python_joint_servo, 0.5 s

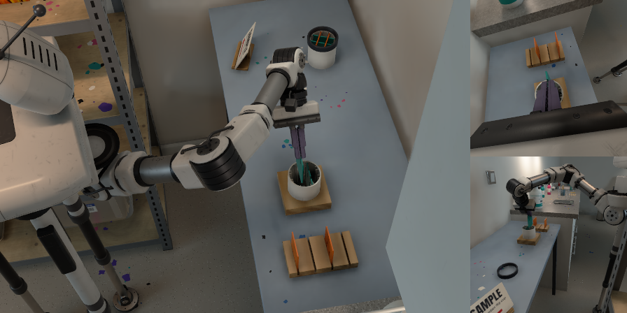R joints 45 120 -97 100 -82 116 147, 710 -90 1002, -12 -66 -74, -98 17 0, 2. Torso joints 559. Base. Camera 335 -946 2300, 14 57 -81, 95 -32 -6
arm.servo_j([0.791, 2.103, -1.688, 1.752, -1.436, 2.018, 2.573])
arm.gripper.move(0.002)
torso.move(0.559)
base.move(0.000, 0.000, 0.000)

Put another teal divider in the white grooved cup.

arm.servo_j([0.786, 2.064, -1.727, 1.784, -1.468, 1.979, 2.618])
arm.gripper.move(0.000)
